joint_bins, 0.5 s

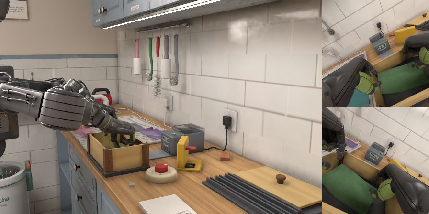R joints 84 77 -100 138 -153 59 -88, 433 -248 66, 24 17 -95, 97 -14 22, 13, tips 15 27 124, 15 67 125, 7 43 74, -10 40 66, -22 39 60. L joints 79 10 -85 111 37 -86 93, 438 -112 97, 9 -23 -97, -98 15 -13, 12, tips 15 -27 124, 15 -66 125, 6 -43 74, -10 -40 66, -21 -39 60. Torso joints 435. Base. Camera -85 -1236 406, 56 81 -17, 82 -57 -1

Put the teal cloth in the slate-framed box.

163 127 151 119 218 145 89 33 128 128 128 128 128 128 128 128 128 128 128 128 128 128 128 138 132 150 123 159 124 114 34 128 128 128 128 128 128 128 128 128 128 128 128 128 128 128 129 128 128 128
